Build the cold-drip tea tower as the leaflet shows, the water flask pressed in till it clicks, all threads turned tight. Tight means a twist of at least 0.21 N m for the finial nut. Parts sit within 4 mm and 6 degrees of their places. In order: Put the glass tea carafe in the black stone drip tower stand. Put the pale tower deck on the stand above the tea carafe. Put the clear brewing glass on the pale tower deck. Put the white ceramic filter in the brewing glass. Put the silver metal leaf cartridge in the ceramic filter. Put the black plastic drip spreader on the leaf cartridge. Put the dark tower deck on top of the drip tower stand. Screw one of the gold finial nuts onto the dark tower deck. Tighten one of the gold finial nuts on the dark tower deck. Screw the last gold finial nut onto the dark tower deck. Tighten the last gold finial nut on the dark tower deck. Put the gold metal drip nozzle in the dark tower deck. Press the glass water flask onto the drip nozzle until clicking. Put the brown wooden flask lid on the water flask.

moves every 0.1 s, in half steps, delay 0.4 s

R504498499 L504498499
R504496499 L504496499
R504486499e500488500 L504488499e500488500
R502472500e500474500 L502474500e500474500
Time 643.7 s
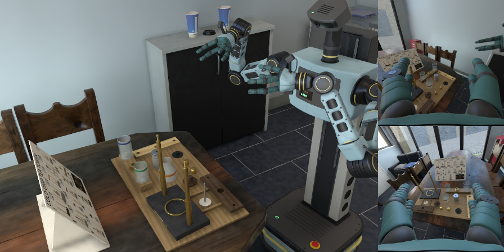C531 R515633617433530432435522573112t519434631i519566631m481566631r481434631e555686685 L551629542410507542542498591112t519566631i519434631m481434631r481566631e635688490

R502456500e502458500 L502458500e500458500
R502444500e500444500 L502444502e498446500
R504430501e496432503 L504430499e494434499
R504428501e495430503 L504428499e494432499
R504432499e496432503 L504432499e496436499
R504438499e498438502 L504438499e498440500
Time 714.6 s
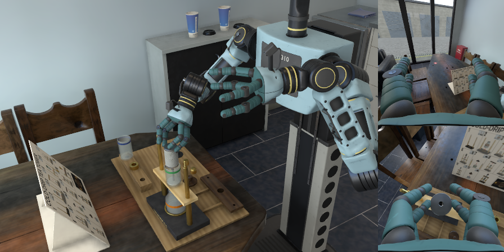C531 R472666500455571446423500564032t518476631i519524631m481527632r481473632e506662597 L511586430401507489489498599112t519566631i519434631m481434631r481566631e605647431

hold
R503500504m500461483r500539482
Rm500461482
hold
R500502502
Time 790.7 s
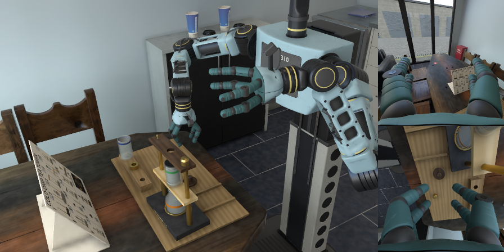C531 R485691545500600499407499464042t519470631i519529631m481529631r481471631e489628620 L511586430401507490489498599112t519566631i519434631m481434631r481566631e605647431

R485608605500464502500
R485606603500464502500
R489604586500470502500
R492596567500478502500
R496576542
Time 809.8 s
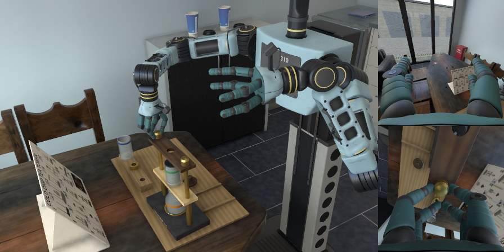C531 R458668526500600500426500433020t518482631i519518631m481506627r481494627e483619598 L511586430401507490489498599112t519566631i519434631m481434631r481566631e605647431

R524498489500664500500e500506492
R521498485498664500500e499504486
R515498485498648500500t500507498i500490496m500496498r500504498
R511498485498624500500t500499500i500499500m500499500r500501500
R506498491500580500500t500498500i500502500m500502500r500498500
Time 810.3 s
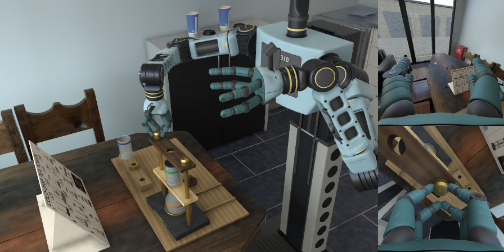C531 R463668526500600501407499535020t518482631i519518631m481506627r481494627e483621600 L511586430401507489489498599112t519566631i519434631m481434631r481566631e605647431

R504498499500528500500t500496500i500504500m500504500r500496500
R500500508500470500500t500493500i500507500m500512502r500488502
R497500515500416500500t500493500i500507500m500514503r500486503
R492500518500376500500t500497500i500503500m500513503r500487503
R486500519500352500500m500509502r500491502e499486513
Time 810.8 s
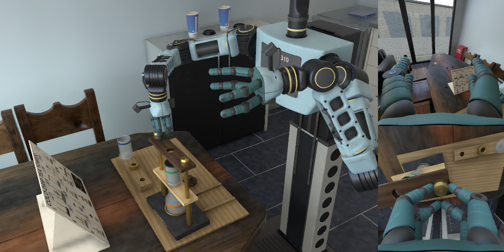C531 R466668523500600500473500596024t518480631i519520631m481507627r481493627e483622598 L511586430401507489489498599112t519566631i519434631m481434631r481566631e605647431

R481498518500342500500r500494501
R479498515500338500500m500503501
R477498509500338500500
R476498503500338500500
R477498497500336500500m500501500e497486484
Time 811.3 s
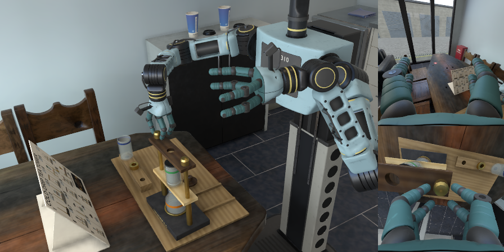C531 R465668525500600500430500572036t518474631i519526631m481522630r481478630e483622599 L511586430401507490489498599112t519566631i519434631m481434631r481566631e605647431

R480498492500336500500
R483498487500336500500
R486498482500336500500
R490498480500336500500
R495498477500336500500
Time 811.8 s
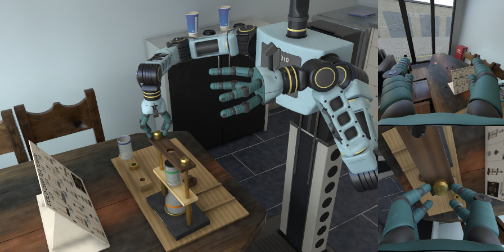C531 R460668527500600500404500471036t518474631i519526631m481525631r481475631e483620600 L511586430401507489489498599112t519566631i519434631m481434631r481566631e605647431

R501500475500336500500e498488470
R505500476500338500500
R510498480500338500500
R515498483500338500500
R521498485500336500500
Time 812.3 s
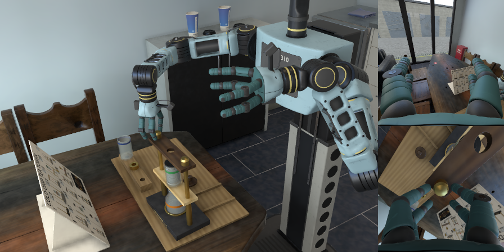C531 R457668523500600500484500401036t518474631i519526631m481525631r481475631e483618595 L511586430401507489489498599112t519566631i519434631m481434631r481566631e605647431

R524498489498336500500e501496494
R527498494498336500500e500494500
R527498501500336500500e501494504
R528500506500338500500e499496506
R525498513500338500500e499494515
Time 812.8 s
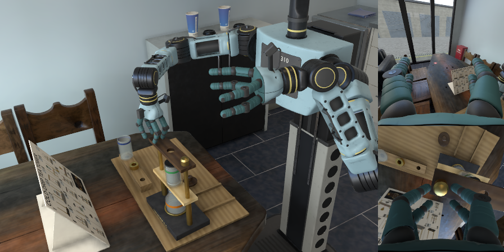C531 R459668519500600501581500442036t518474631i519526631m481525631r481475631e483617591 L511586430401507489489498599112t519566631i519434631m481434631r481566631e605647431

R522500516500346500500t500511500i500489500m500489500r500510500
R516498517500362500500t500503499i500495499m500495499r500504499
R512498516500394500500t500503500i500496500m500497500r500503500
R506498511500436500500t500499500m500495500r500504500
Rt500499501m500496501r500503501
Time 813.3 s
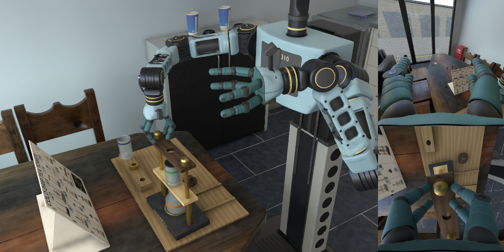C531 R464668518500600500588500547036t518474631i519526631m481525631r481475631e483616593 L511586430401507489489498599112t519566631i519434631m481434631r481566631e605647432

R503500504500490500500t500499500
Rt500501500i500498500m500499500r500501500
Rt500507498i500490497m500492497r500508497
Rt500512496i500483494m500485493r500515494
Rt500513496i500480492m500482492r500518493
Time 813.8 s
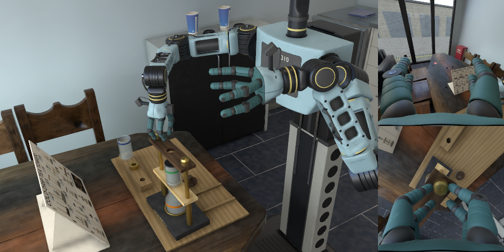C531 R466668520500600500540500592026t518478631i519521631m481517631r481482631e483616595 L511586430401507489489498599112t519566631i519434631m481434631r481566631e605647431

R500498500500516500500m500487494r500512494
R499498496500540500500t500512496i500480492r500509496
R494498491500578500500
R489498488500614500500e500498480
R483498487500642500500
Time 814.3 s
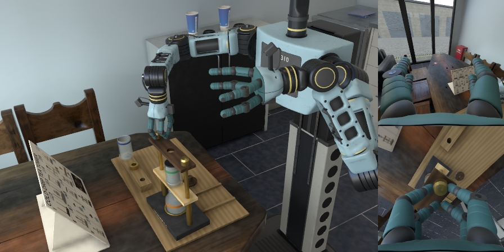C531 R466668520500600500539500592021t518481630i519518631m481506627r481493627e483616595 L511586430401507489489498599112t519566631i519434631m481434631r481566631e605647431

R480498490500656500500
R476498495500662500500
R476498501500662502500
R477498507500662502500e502502498
R478498513500662502500e500498502
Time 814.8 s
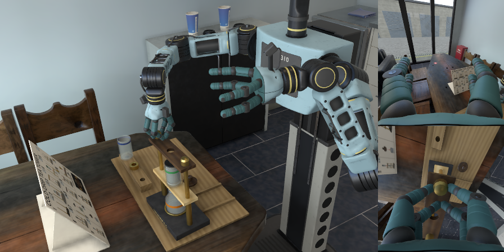C531 R464668518500600500580500560020t518481630i519518631m481505627r481494627e483616593 L511586430401507489489498599112t519566631i519434631m481434631r481566631e605647431

R481498518500664502500e499496504
R484498522500664500500
R489498525500664500500
R494498528500662500500
R500498529500662502500
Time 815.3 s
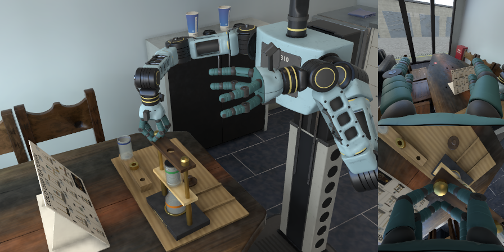C531 R459668518500600500590500457020t518481630i519518631m481506627r481494627e483617591 L511586430401507489489498599112t519566631i519434631m481434631r481566631e605647431

R506498529500662502500e501504522
R512498528500664500500e501502522
R517498525500664500500
R523498520500664500500
R526498515500662500500
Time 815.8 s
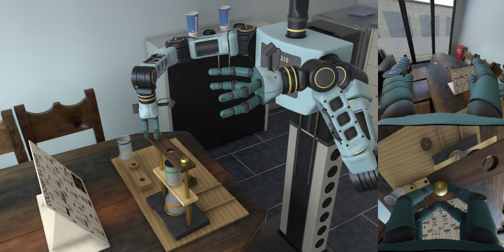C531 R457668522500600500501500400020t518481630i519518631m481506627r481494627e483618594 L511586430401507490489498599112t519566631i519434631m481434631r481566631e605647431

R527498511498662500500
R527498504498662500500e502508508
R528498498500664500500e500504502
R527498494500664500500
R524498489500664500500
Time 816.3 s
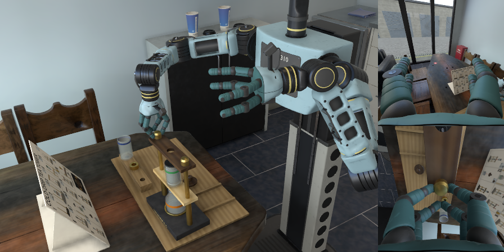C531 R459668526500600501411500454020t518482630i519518631m481506627r481494627e483619599 L511586430401507490489498599112t519566631i519434631m481434631r481566631e605647431

R521498483500662500500t500511497i500482493m500492497r500507497
R515498483498644500500t500505499i500492498m500497499r500503499
R511498485498618500500t500499500i500501500m500501500r500499500
R507500492500568500500t500497500i500502500m500503500r500498500
R502500500500518500500t500496500i500504500m500504500r500496500
